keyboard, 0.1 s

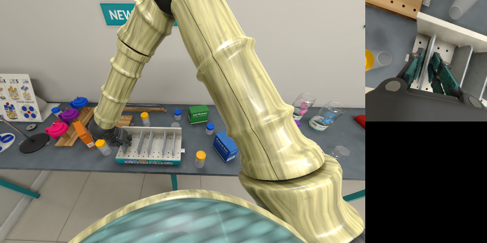R -296 605 423, 0 92 39, 100 1 -3, 22. Base. Camera 681, 0 73 68, 100 0 0

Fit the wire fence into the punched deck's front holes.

> r6
